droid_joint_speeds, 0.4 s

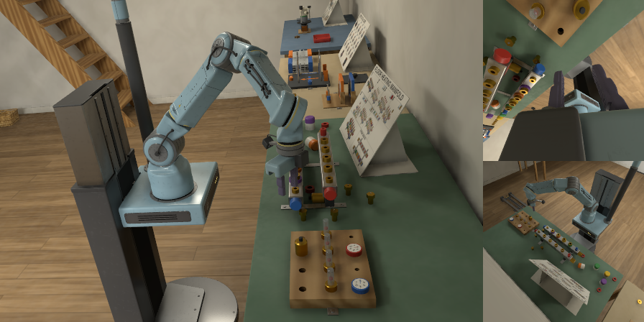R joints 5 39 -52 88 9 82 -51, 491 -325 1018, -1 0 -100, -59 -81 0, 40. Torso joints 488. Base. Camera 538 -1336 1591, -15 89 -44, 99 11 -11

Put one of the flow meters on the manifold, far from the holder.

[-0.03, 0.47, 0.05, -0.36, 0.31, 0.01, 0.51, 0.44, 0.000, 0.000, 0.000, 0.000]
